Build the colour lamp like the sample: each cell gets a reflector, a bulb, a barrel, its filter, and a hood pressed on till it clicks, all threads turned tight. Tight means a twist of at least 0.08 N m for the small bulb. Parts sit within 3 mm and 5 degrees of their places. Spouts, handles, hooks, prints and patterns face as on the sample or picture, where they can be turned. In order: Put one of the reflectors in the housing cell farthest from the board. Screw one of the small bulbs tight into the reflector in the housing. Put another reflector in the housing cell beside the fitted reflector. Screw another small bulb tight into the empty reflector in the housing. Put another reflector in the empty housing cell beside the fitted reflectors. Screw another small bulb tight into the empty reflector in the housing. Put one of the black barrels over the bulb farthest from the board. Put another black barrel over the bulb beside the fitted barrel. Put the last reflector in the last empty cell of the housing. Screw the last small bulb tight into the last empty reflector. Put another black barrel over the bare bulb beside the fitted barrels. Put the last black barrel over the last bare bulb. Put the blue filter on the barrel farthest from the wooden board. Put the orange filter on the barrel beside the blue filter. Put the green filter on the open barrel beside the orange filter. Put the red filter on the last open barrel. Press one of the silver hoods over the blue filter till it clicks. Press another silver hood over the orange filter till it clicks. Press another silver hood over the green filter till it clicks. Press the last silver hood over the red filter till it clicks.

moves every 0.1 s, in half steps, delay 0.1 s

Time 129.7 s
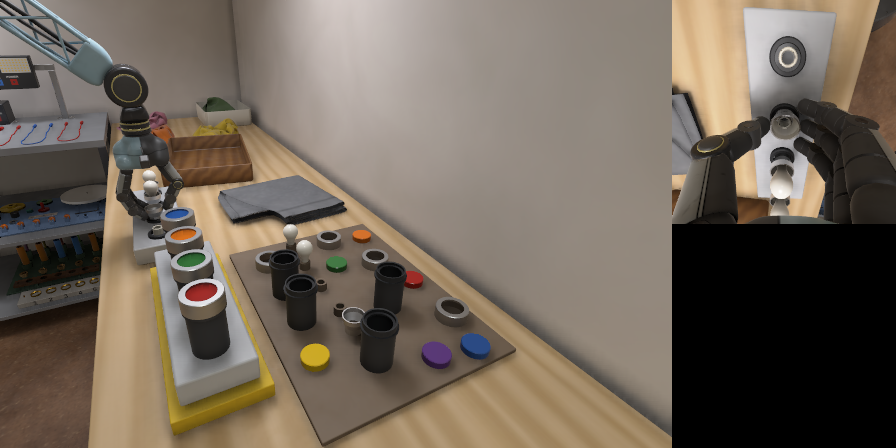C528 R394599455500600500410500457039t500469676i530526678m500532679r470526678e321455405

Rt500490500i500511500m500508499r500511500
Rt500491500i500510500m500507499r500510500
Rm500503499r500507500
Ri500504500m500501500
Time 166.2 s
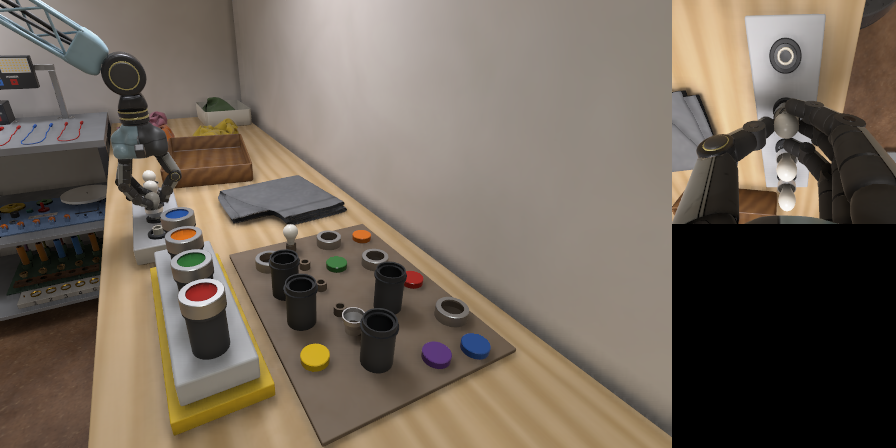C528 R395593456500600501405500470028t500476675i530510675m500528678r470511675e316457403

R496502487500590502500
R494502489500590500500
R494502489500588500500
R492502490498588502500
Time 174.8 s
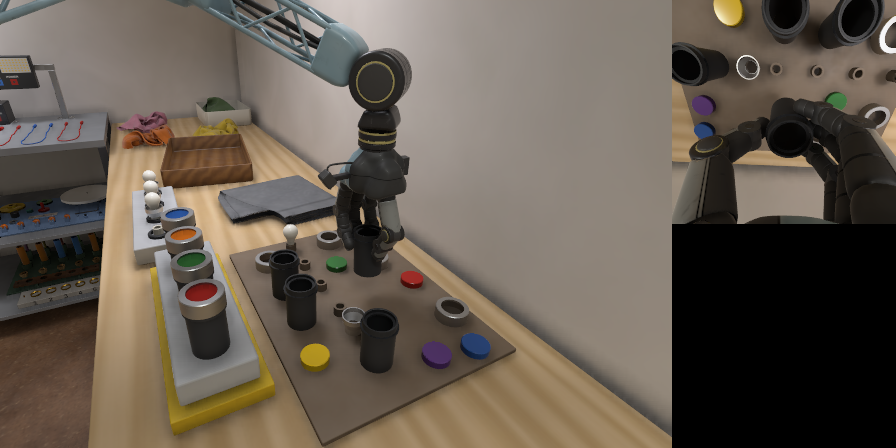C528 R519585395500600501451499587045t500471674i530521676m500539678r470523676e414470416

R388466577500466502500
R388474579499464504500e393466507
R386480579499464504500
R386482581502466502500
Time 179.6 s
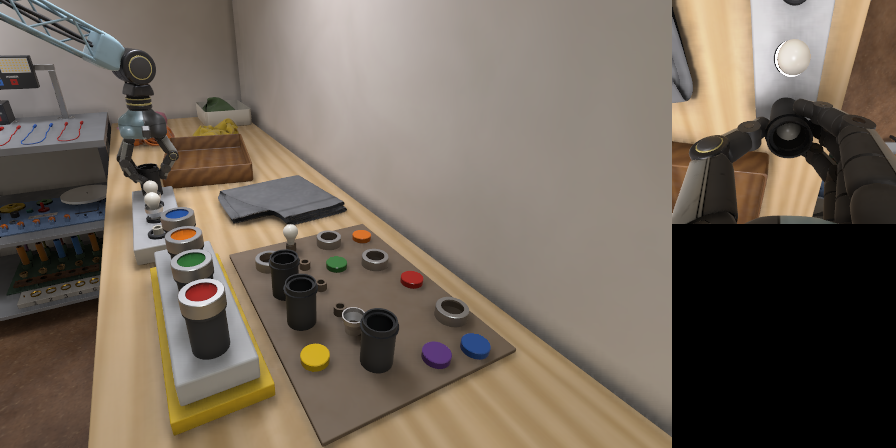C528 R377593494496600498410495456045t500470674i530520675m500539678r470522676e322470412

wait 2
R500510500t500515496i500496499m500483497r500494499
R500506500t500499500i500499500m500499500r500499500
Ri500501500m500501500r500501500
hold
Rt500500499i500501500r500501500
Rt500499500i500502500m500501500r500501500
Rt500495500i500506501m500504500r500506500
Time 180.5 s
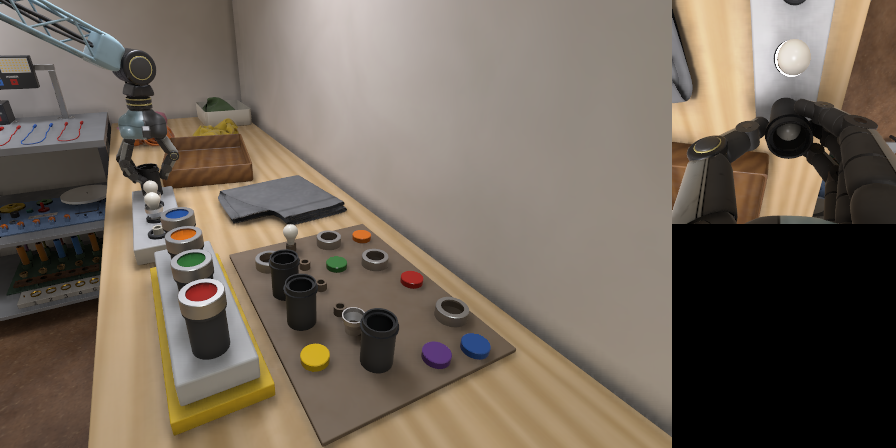C528 R377594494495600498410495456049t500468674i530521675m500541679r470524676e322470412

Rt500489501i500518502m500508499r500516501
Rt500486501i500525502m500510499r500523501
Rt500486501i500523501m500510499r500521501
Rt500489501i500513501m500508500r500512501
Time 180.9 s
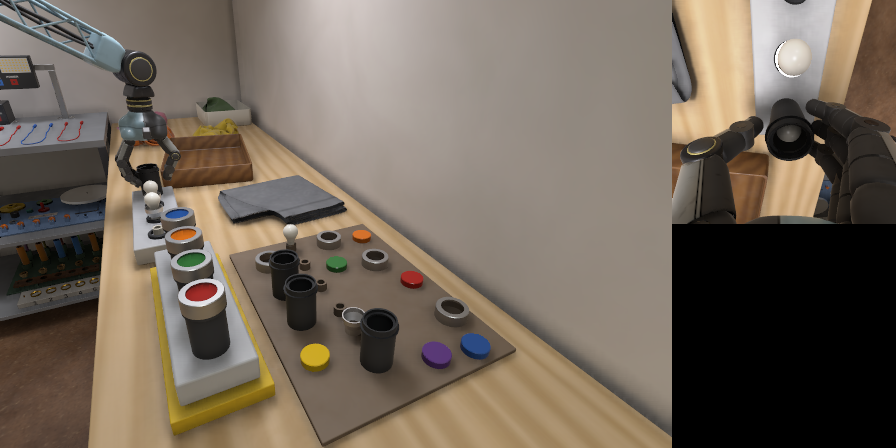C528 R377594494496600498410495456068t500457675i530541677m500549678r470541677e322470412

Rm500504501
R500498500t500497500i500500501m500501500r500500501
R500486498t500497500i500501500r500501500
R500470498t500498500m500499500
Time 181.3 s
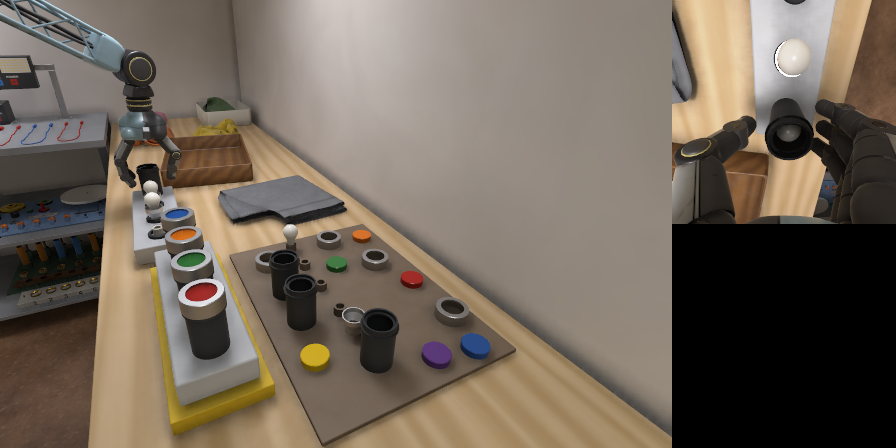C528 R377594494496600498410495456082t500449676i530549678m500555678r470549678e322470412

R502440498m500499500
R505416495m500498500
R515396484m500497500
R528396471m500497500
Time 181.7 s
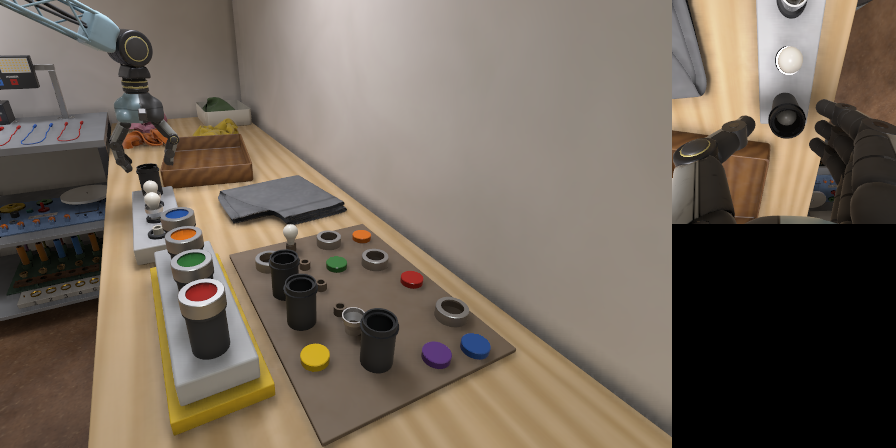C528 R378581494496600498410495456081t500448676i530550678m500553678r470550678e321464409

R547416454m500497500
R565444437
R580474417498500498500
R593492405
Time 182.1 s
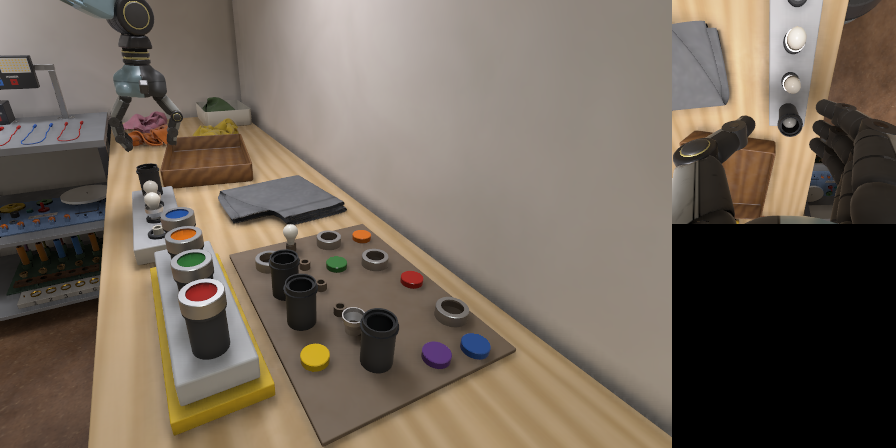C528 R388565483496600499410495456079t500448676i530550678m500550678r470550678e323451403

R598502400
R600504400
R598504398
R598502398500502498500
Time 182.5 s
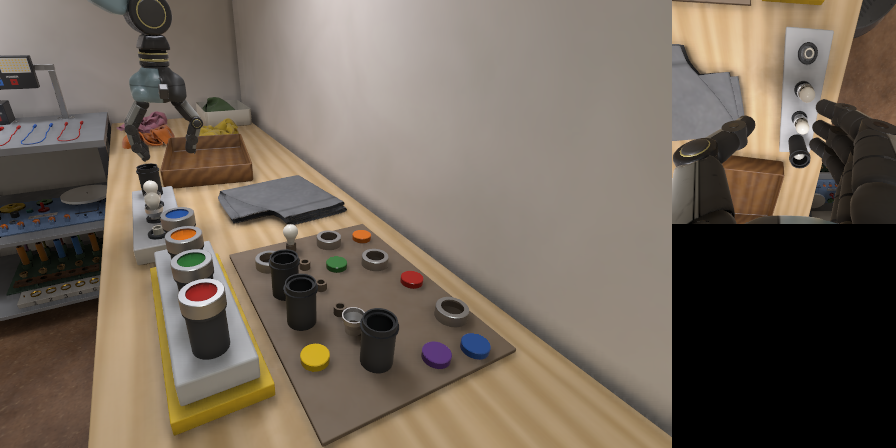C528 R408565462496600499410496456078t500448676i530550678m500550678r470550678e330442399

R600502398
R598504398498500498500
R598504398
R598504400498500498500
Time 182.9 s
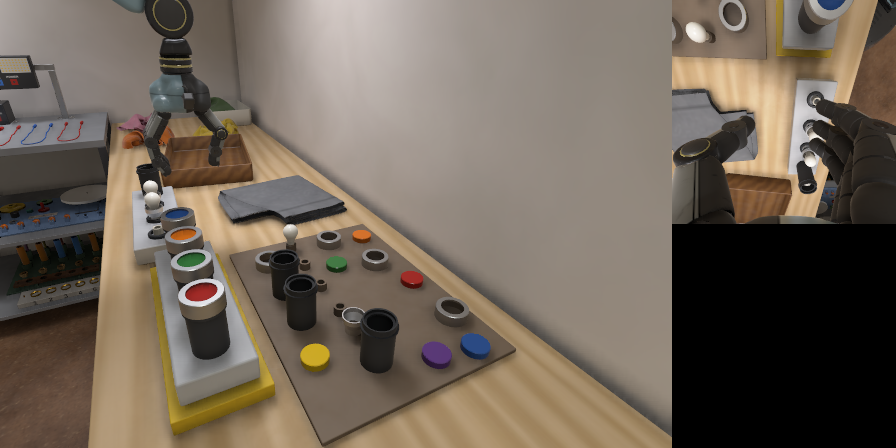C528 R428566441497600499410497456078t500448676i530550678m500550678r470550678e341435398

R600504400
R600504400500500498500
R598506398
R598510398
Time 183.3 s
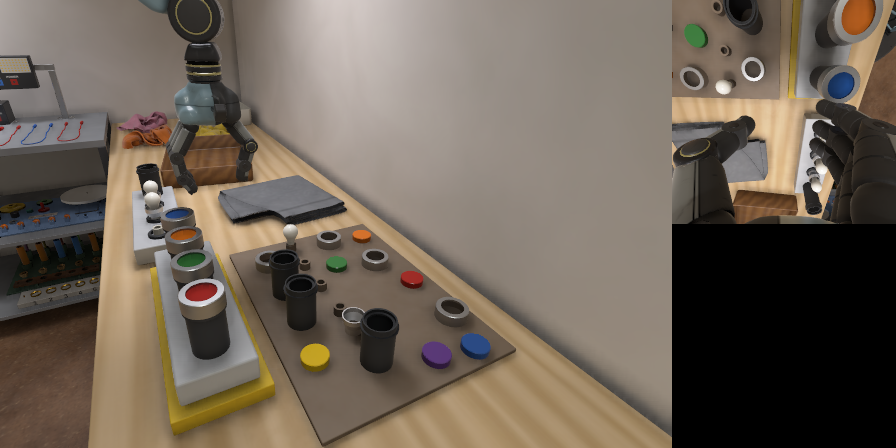C528 R448567421498600500410498456078t500448676i530550678m500550678r470550678e356431398

R598514400498500498500
R598518400
R596522400501502496500e592512507
R595530402e599518506
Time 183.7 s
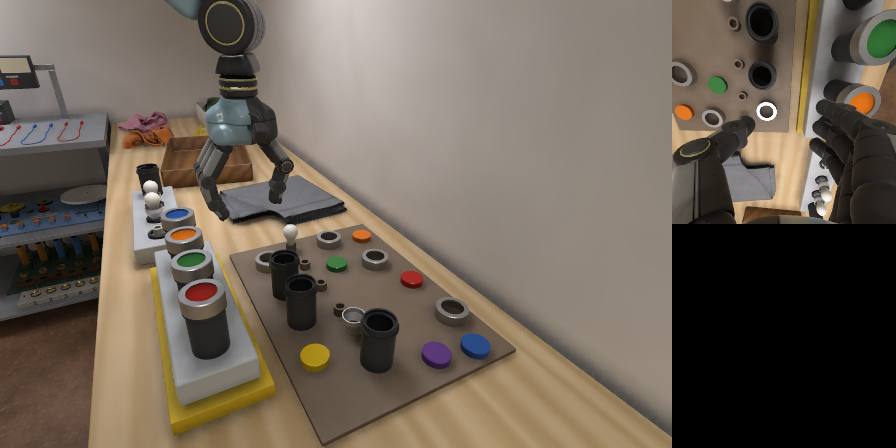C528 R468570400498600500410498456078t500448676i530550678m500550678r470550678e375430399

R590542407
R583552414
R568562431
R548568450
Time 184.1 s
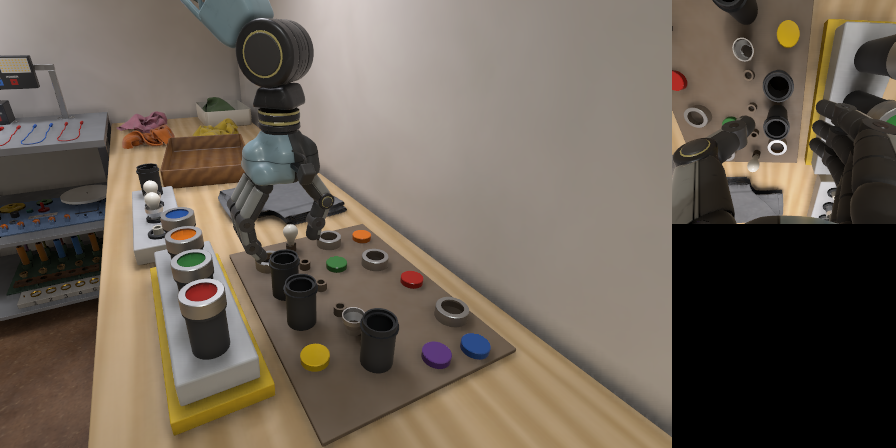C528 R486579381499600500410499456078t500448676i530550678m500550678r470550678e397435400

R526560470
R511542486
R502520498
hold
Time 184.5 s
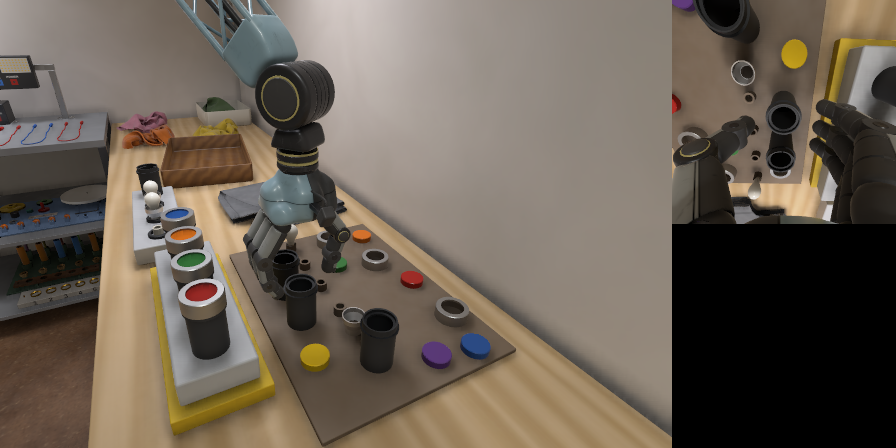C528 R491590375499600500410499456078t500448676i530550678m500550678r470550678e410442401

R500500502
hold
hold
R500518500t500503500i500497500m500497500r500497500
R500536500t500507500i500493500m500493500r500493500
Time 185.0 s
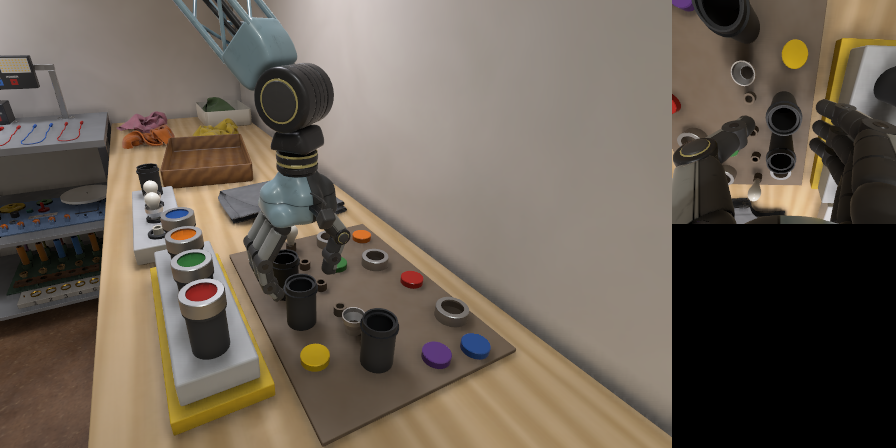C528 R491591375499600500410500456078t500448676i530550678m500550678r470550678e411442401

R500548500t500510500i500490500m500490500r500490500
R500544500t500511500i500489500m500489500r500489500
R498534500t500512500i500489500m500489500r500489500
R500522500t500512500i500488500m500489500r500488500
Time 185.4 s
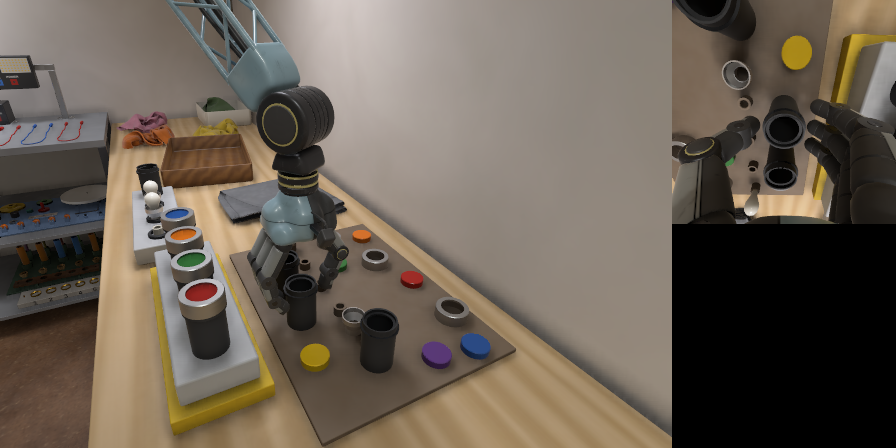C528 R491599375499600500410499456061t500456676i530541678m500541678r470541678e415447403

R500510500t500512500i500488500m500488500r500488500
Rt500500499i500488500m500501500r500488500
Rt500507498i500499499m500496499r500499499
Rt500520494i500495498m500488497r500496498
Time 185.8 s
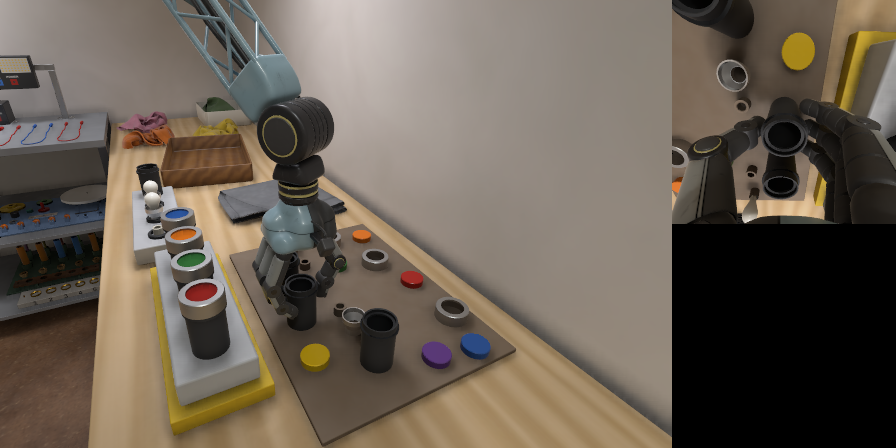C528 R491602376500600500410500456048t500464677i530527678m500535679r470527678e416449404

Rt500532488i500490496m500481495r500491496
Rt500534487i500487496m500477494r500488496
Rt500532487i500488496m500469492r500487496
Rt500530488m500467491
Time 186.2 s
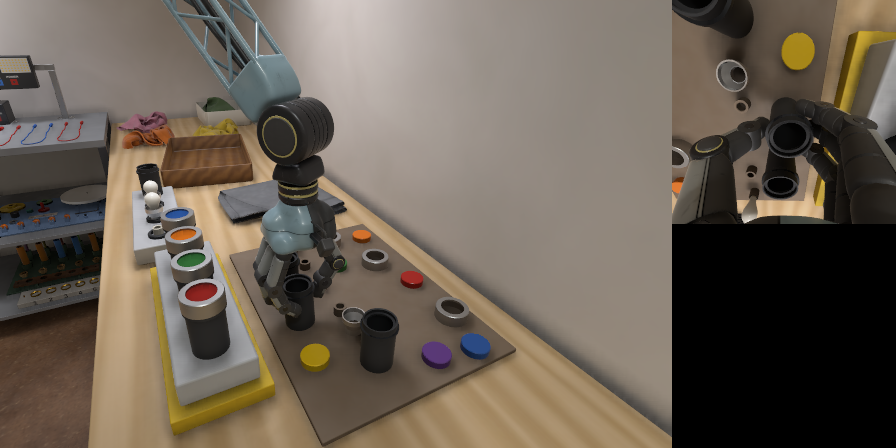C528 R491602376499600500410500456045t500471674i530522676m500539679r470523676e416449404

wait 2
R498488500
R498472500
R495442503
R492414509
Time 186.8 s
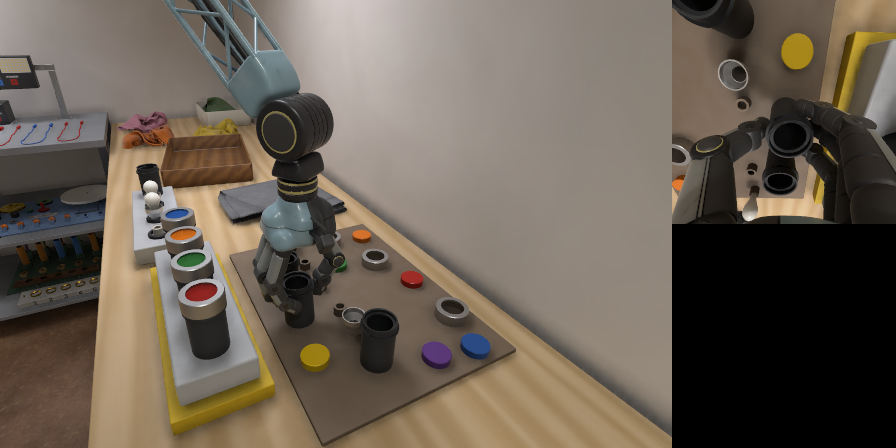C528 R491599376500600500410500456045t500471674i530521676m500539679r470522676e415447403

R480390519
R468380531
R449390547
R433408563
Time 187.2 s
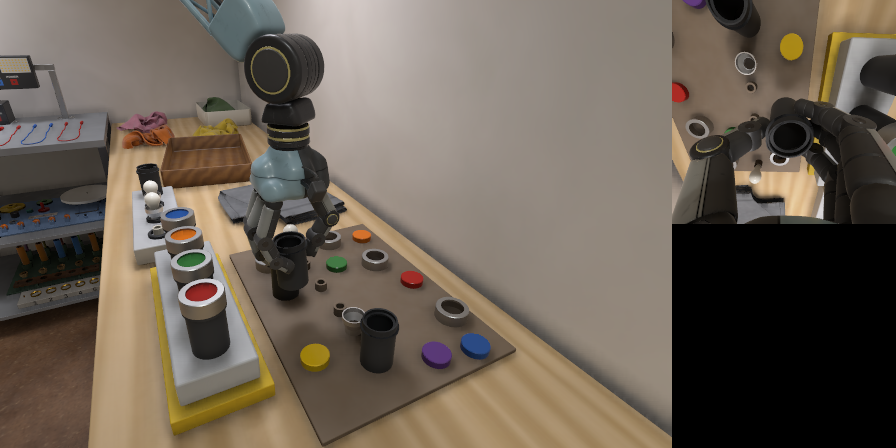C528 R487579379500600501410500456045t500471674i530521676m500539679r470522676e401435399

R416436578498498502500
R406458589
R399482595497500504500
R399496597
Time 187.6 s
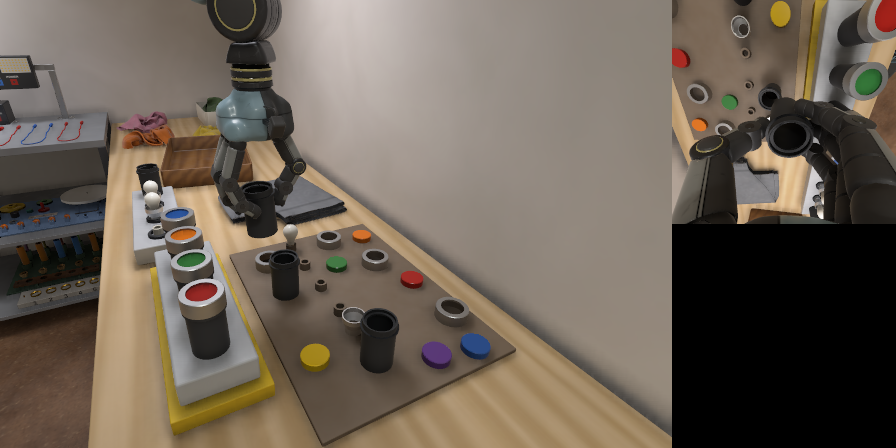C528 R471564394500600500410500456045t500471674i530521676m500539679r470522676e378427395

R399506597
R399508595
R397506595
R399506595499500504500
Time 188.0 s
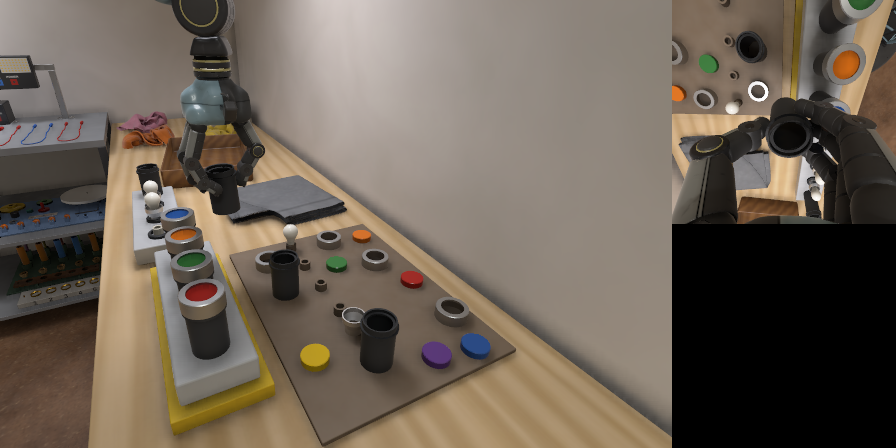C528 R451564414499600499410498456045t500471674i530521676m500539679r470522676e359428396

R399506597
R399506595
R399506595502500502500
R399506595
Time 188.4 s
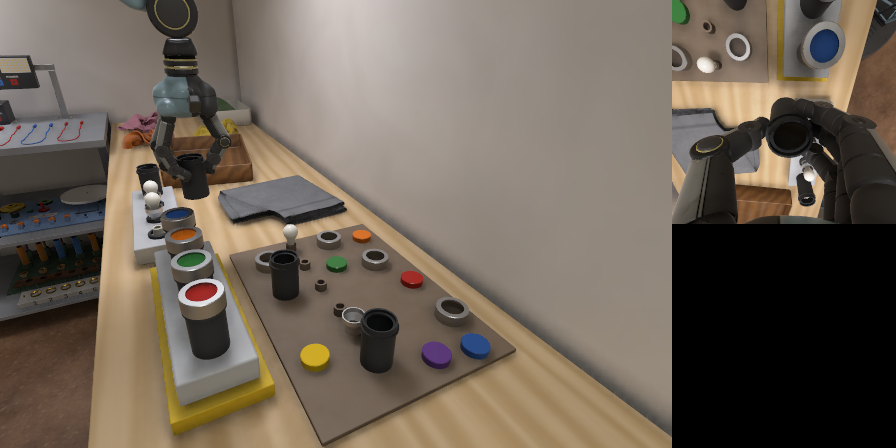C528 R430566434498600498410497456045t500471674i530521676m500539679r470522676e343433397

R399508595
R399508595499498504500
R399508595
R403510594
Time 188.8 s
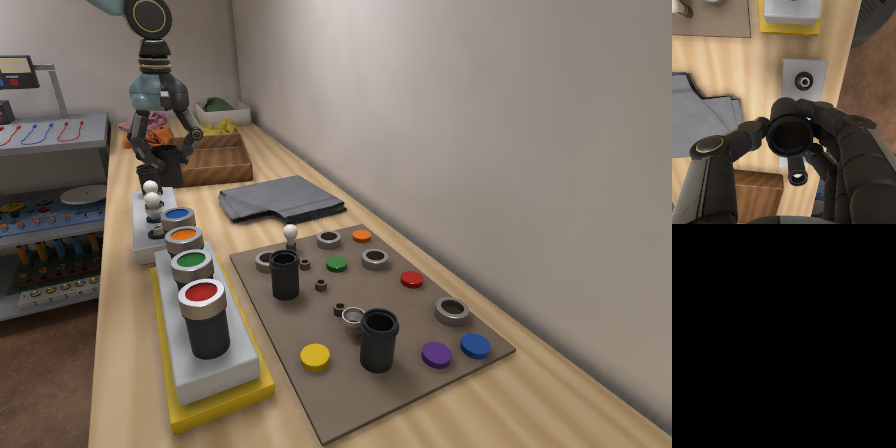C528 R409567453497600497410496456045t500471674i530521676m500539679r470522676e330439397

R411512583502500502500
R424512569
R448514549t500529489m500467490
R470512531
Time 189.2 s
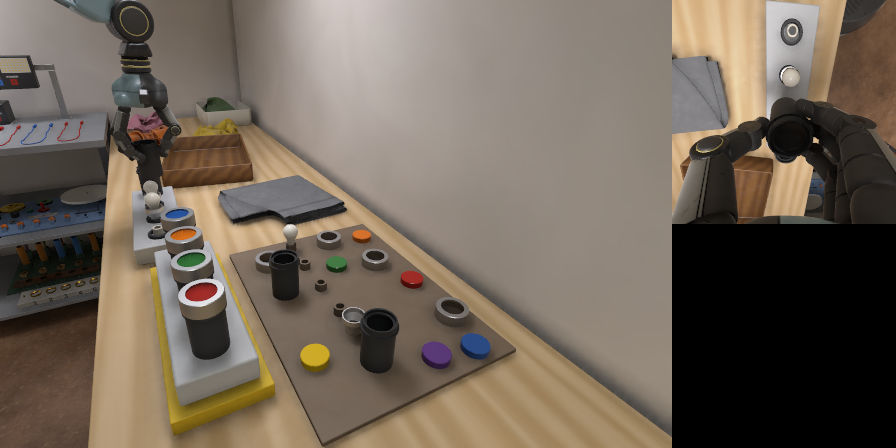C528 R390569471496600497410495456045t500471674i530521676m500539679r470522676e323446399

R487506514
hold
hold
hold
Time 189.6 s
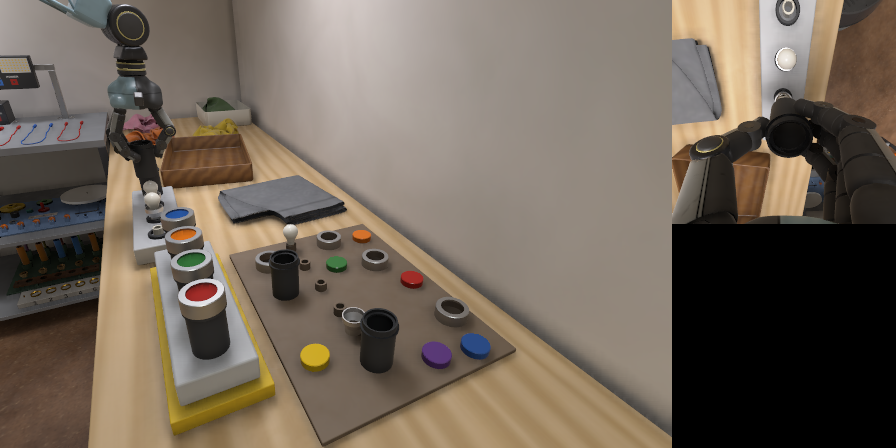C528 R386571475495600497410494456045t500470675i530521676m500539679r470522676e321449400

hold
hold
hold
R500510500
R502524498
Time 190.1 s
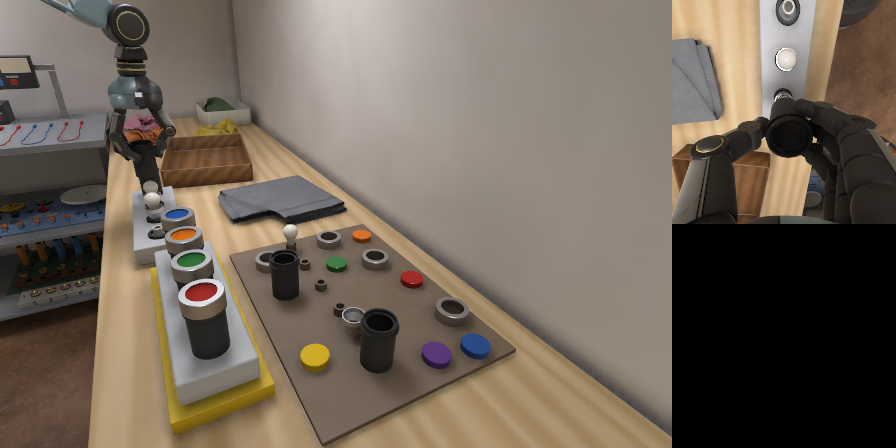C528 R386571475495600498410494456045t500470675i530521676m500539679r470522676e321449400

R502540498502500500500
R500548500
R500552500
R500552500
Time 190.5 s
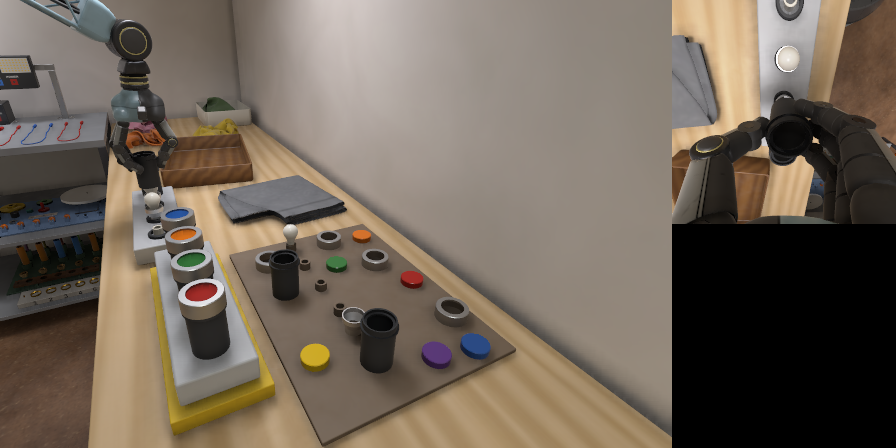C528 R386579475495600498410495456045t500470675i530521676m500539679r470522676e322452402

R500546500
R500540500
R500532500
R500526500
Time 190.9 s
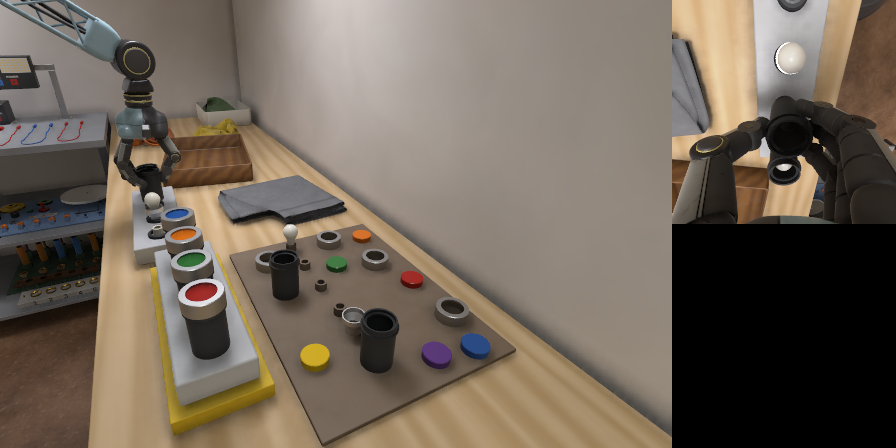C528 R386589475495600498410495456045t500470675i530521676m500539679r470522676e322457406

R500520498
R500518498
R502518500
R500520500
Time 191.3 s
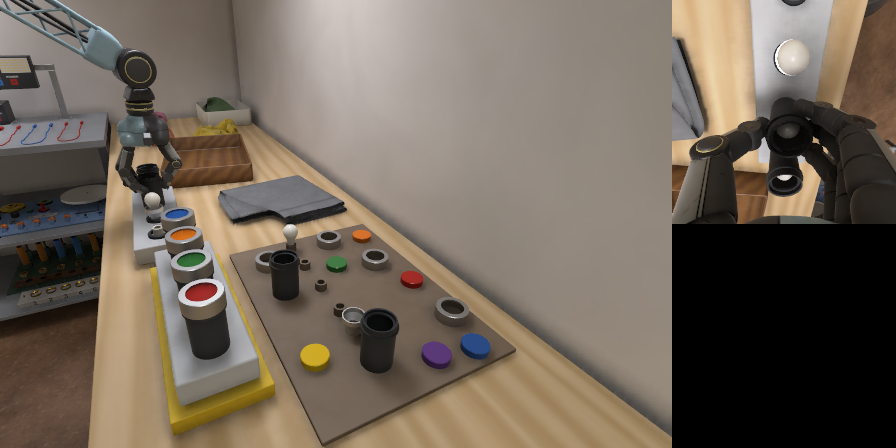C528 R386593475495600498410495456045t500470675i530521676m500539678r470522676e322459407

R500516500
Rt500532487m500473494r500489497
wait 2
R500510500t500516495i500495499m500486498r500494499
R500506500t500499500i500499500m500499500r500499500
Ri500501500m500499500r500500499
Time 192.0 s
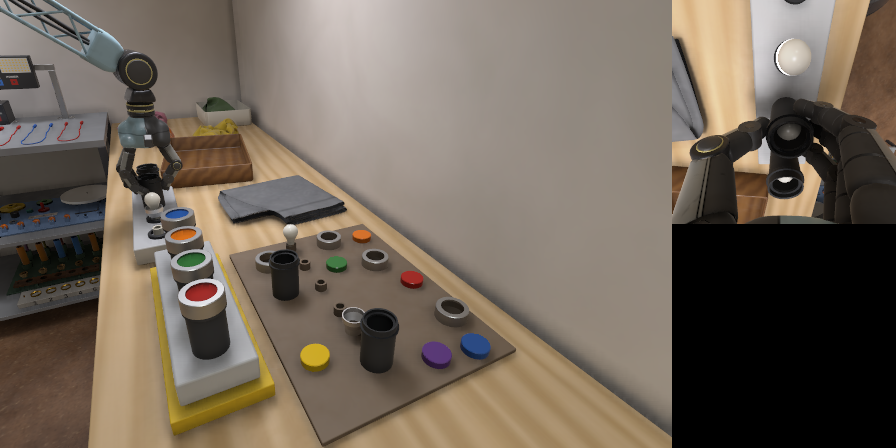C528 R387593475495600499410494456046t500471674i530521676m500540679r470523676e323460408

Rt500499500m500500499
Ri500501500m500500499r500501500
R500504500t500499500
Rt500495500i500506500m500504500r500506501
Rt500489501i500517502m500508501r500516502
